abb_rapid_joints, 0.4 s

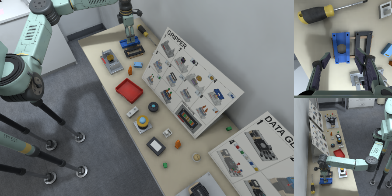R joints -80 100 89 81 80 93 -7, 682 369 72, 0 0 -100, 10 -99 0, 71. Torso joints 617. Base. Camera 593 -456 784, 12 48 -87, 97 -23 0
MoveAbsJ [-79.9,99.6,89.0,80.9,80.3,92.7,-7.3], vmax, fine, tool0;
g_MoveTo 71.5;
Set_torso [617.5];
Set_base [0.0,0.0,0.0];

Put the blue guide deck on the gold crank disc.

MoveAbsJ [-79.4,98.6,90.2,79.9,81.5,91.1,-9.5], vmax, fine, tool0;
